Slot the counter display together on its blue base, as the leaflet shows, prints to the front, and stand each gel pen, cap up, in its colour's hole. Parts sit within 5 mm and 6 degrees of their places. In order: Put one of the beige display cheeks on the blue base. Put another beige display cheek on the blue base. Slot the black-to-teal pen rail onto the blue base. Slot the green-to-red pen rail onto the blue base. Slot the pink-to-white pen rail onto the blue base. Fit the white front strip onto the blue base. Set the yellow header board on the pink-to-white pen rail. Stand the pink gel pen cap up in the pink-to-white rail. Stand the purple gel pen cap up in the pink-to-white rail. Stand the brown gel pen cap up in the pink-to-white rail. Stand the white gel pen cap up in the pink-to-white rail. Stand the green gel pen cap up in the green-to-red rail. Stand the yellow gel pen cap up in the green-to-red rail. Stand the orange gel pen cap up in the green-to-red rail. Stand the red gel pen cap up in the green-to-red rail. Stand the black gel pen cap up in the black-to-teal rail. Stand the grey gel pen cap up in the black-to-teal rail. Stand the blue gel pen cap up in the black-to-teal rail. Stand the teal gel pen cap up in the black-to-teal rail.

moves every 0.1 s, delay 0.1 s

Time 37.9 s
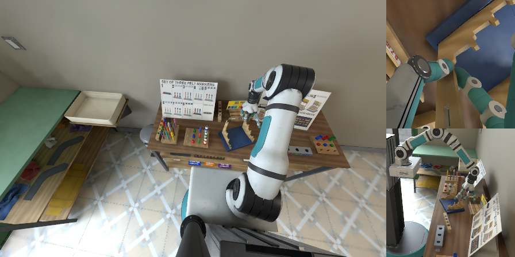C560 R598698384505597476405498469001t500491646i600467640m504507647r496507646l411471645e573570326

R502502494503500501500
R502501494
R501501495502500501500
R501500497
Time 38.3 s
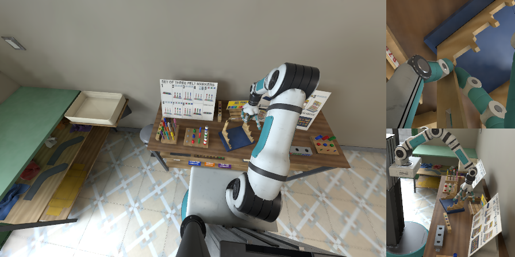C560 R599699382504598479405498469001t500491646i600467640m504507647r496507646l411471645e574568324

hold
hold
R500495498t500516490r507486491
R500490498
R500485499
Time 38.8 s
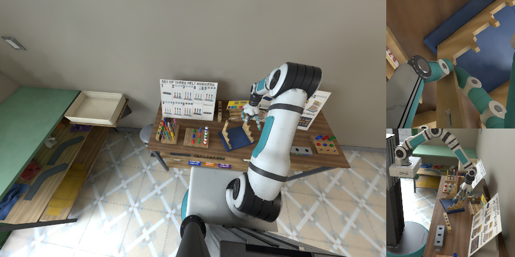C560 R599699382504598480405497469001t500491646i600467640m504507647r496507646l411471645e574567323

R501484499
R501487496502500501500
R502492493504500501500
R502496494
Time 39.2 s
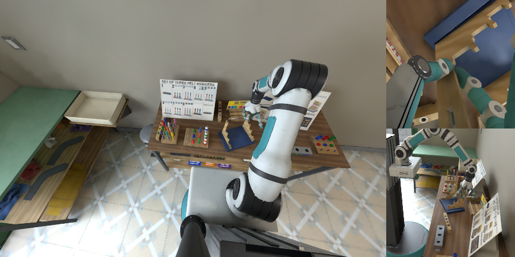C560 R599693381503598482405497469001t500491647i600467640m504507647r496507646l411471645e573563320

hold
hold
hold
hold
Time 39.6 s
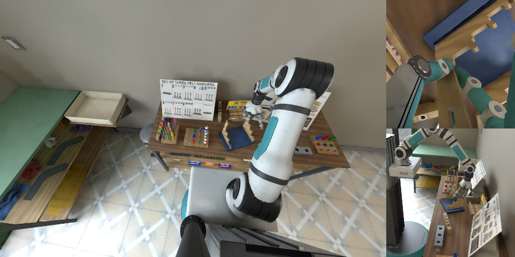C560 R599692380503599484405498469001t500491647i600467640m504507647r496507646l411471645e574561319

R500499499499500500500
R500501500497499499500
R499503501496498499500
R499504500496498499500m491486489r508487490
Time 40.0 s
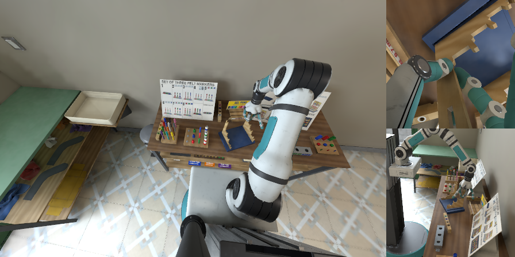C560 R599692381504598481405498468001t500491647i600467640m504507647r496507646l411471645e573562320

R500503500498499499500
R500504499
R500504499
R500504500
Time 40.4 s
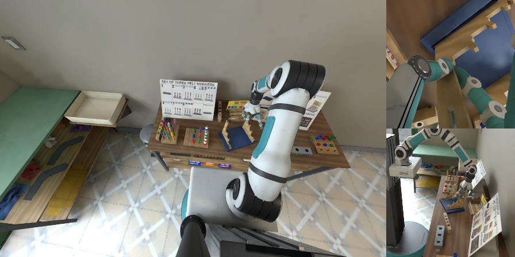C560 R599695381505598478406498467001t500490647i600467640m504507647r496507646l411471645e573564322

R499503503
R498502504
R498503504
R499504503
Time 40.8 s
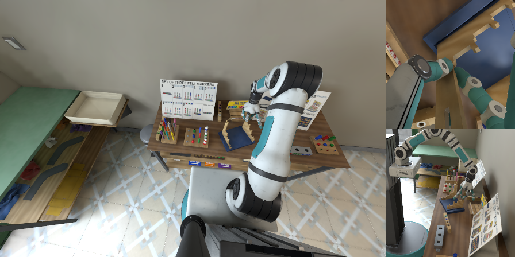C560 R599695383505598479406498467001t500490647i600467640m504507647r496506646l411471645e573566323

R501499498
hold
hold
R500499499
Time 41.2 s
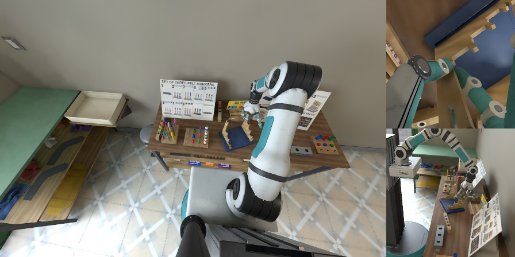C560 R599695383505598479406498467001t500490647i600467640m504507646r496506646l411471645e573566323

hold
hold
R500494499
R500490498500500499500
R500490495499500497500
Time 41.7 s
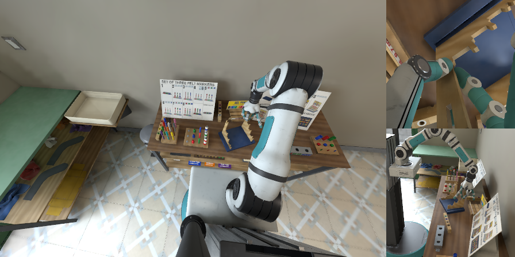C560 R598694383505598479406498467001t500490647i600467640m504507646r496506646l411471645e573566323

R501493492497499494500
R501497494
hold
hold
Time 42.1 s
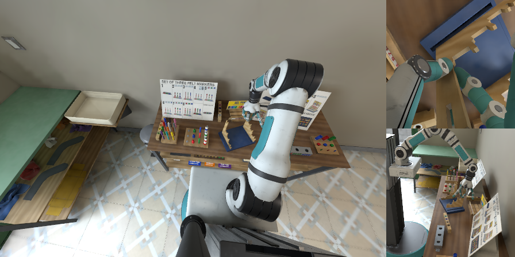C560 R599692380511596476406502466001t500490647i600467640m504507646r496506646l411471645e571564322

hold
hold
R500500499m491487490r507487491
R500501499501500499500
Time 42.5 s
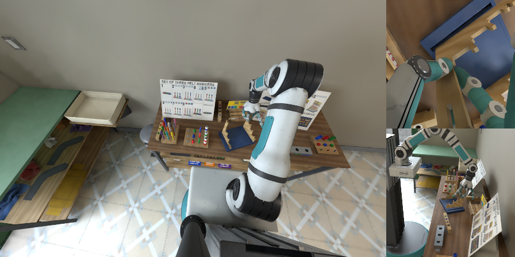C560 R599692380511596476406502466001t500490647i600467640m504507646r496506646l411471645e571564322

R500503499
R500504499501500499500
R500505499
R500505498
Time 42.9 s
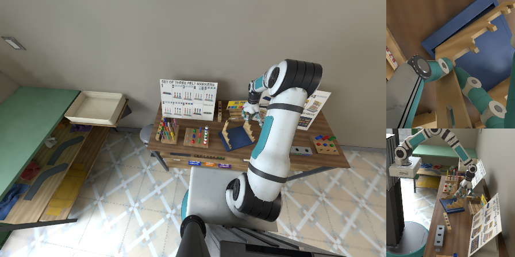C560 R599693381512597477406504466001t500490647i600467640m504507646r495506646l411471645e571564322

R500504499
R500503501
R499503502
R499502503
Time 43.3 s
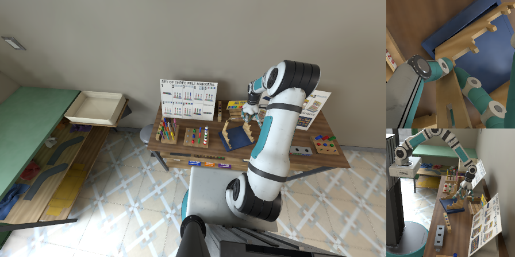C560 R599695381512597477406504466001t500490647i600467640m504507646r495506646l411471645e571565323

R499500504
R499500504501500500500
R499502502m492486490r508488491
R500503499502500501500
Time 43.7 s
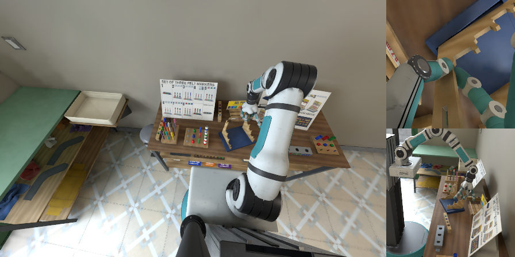C560 R598696383512597478406504466001t500490647i600467640m504507646r496506646l411471645e571566324

R501504497503500501500
R502503496503500501500
R502502495503500501500
R502502494503500501500
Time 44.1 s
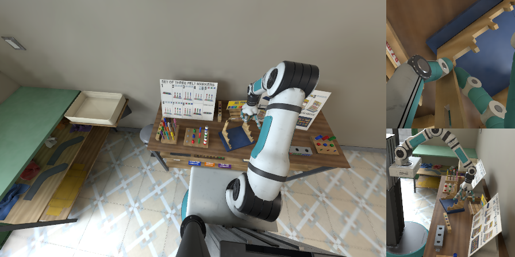C560 R598698382511598481406504466001t500490647i600467640m504507646r496506646l411471645e571566324

R501501495503500501500
R501500495
R501500497501500500500
R501500498
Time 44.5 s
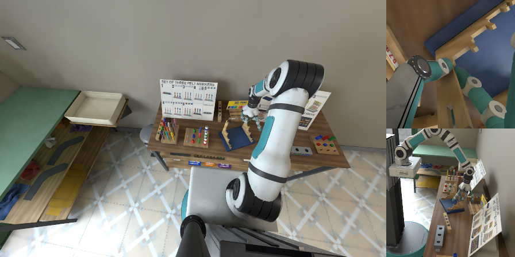C560 R599699380510598485406504466001t500490647i600467640m504507646r496506646l411471645e572564322

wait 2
Rt501513492m494490493r505490494
Rt500505498m498496498r502497498
Rt500499500m500501500r500501500
Rm500501500
Rt500499499m500501499r500501499
Rm500500499r500500499
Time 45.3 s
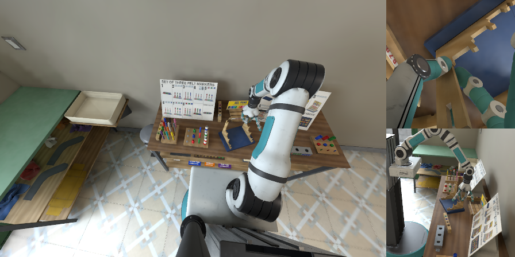C560 R599699380510598485406504466005t500488648i600467640m506508648r494508647l411471645e572564322

R500499499t500497499m500502499r499502499
Rt500493500i504499497m503505500r497505500l492498496
Ri506498495m503506499r497506500l487496493
Rt500497500i509497493m503504500l487496492
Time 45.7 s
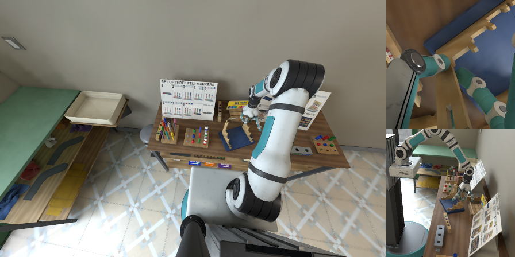C560 R599699380510598485406504466013t500483647i602467639m508511647r492511646l407470643e572564322

Rr498503501l487496491
Ri507498494l489496492
hold
Ri503499497l495498495
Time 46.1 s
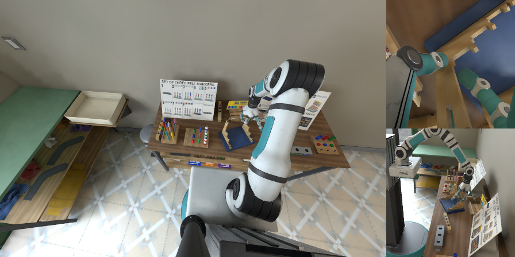C560 R599699380510598485406504466020t500482647i610464632m510514647r490515647l391465633e572564322

hold
Rl498500498
Rl496499496
R500498499l496499496
R500493499
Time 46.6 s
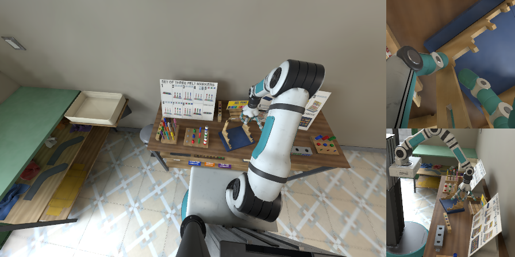C560 R599699380510598485406504466020t500482647i612464630m510514647r490515647l391465633e572564322

R500485499
R500472499
R501461499
R502455498500503500500
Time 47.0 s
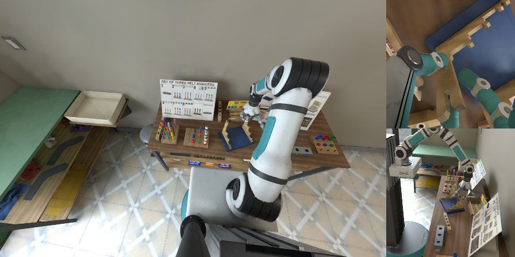C560 R599693380510598485406505466020t500482647i612464629m510514647r490515647l391465632e571560319

R503455495500509500500t500499500m501502500r499501500
R507466488501522500500t500495500m503504500r497504500
R511481480501536500500t500492500m505507500r495507500
R513497477501543500500t500493500
